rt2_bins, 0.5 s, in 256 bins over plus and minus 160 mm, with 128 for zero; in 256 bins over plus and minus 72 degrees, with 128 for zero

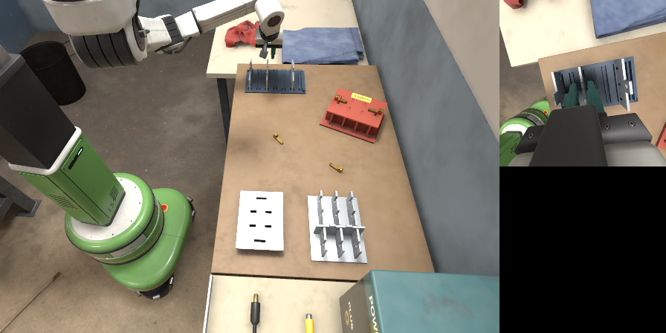R 569 530 120, -5 37 -93, 99 12 0, 20. Base. Camera 699 -463 823, -13 55 -83, 98 18 -3

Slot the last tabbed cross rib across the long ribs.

0 127 130 91 128 128 129 201 128 128 128
